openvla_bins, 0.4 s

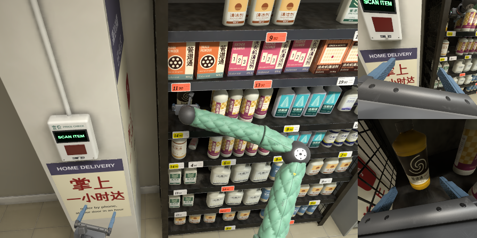R 33 -72 1366, -4 -26 97, 100 0 4, 110. L -327 383 1049, 9 -57 82, 96 25 7, 110. Camera 1141, 3 -77 -63

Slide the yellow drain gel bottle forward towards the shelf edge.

130 100 165 128 128 128 255 128 128 129 128 128 128 255
